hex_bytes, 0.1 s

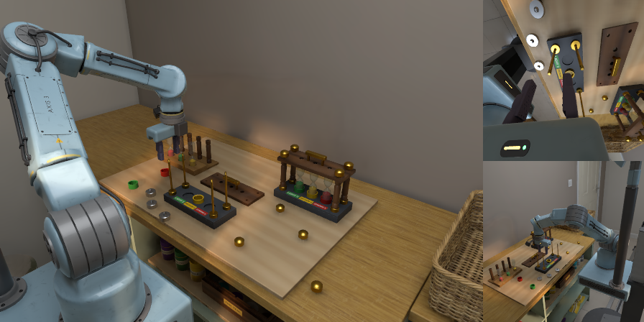R -195 436 935, -3 100 2, 64 0 77, 45. Base. Camera 614, 0 45 89, 100 1 0

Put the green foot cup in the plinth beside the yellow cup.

9197DD87080C82874D5EC800800800
